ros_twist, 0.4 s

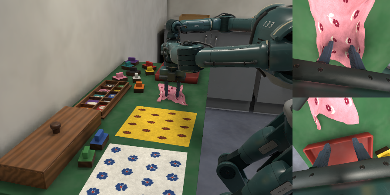R 476 -296 76, 0 0 -100, 100 1 0, 55. L 445 -119 13, -1 0 -100, -100 0 1, 39. Base. Camera 279 1020 490, 22 -89 -40, -97 -24 0

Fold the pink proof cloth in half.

right_twist: {linear: {x: 0.000, y: 0.000, z: 0.000}, angular: {x: 0.00, y: 0.00, z: 0.00}}
right_gripper: {position: 0.055}
left_twist: {linear: {x: 0.001, y: 0.001, z: -0.001}, angular: {x: 0.00, y: 0.00, z: 0.00}}
left_gripper: {position: 0.044}
cmd_vel: {linear: {x: 0.000, y: 0.000}, angular: {z: 0.000}}
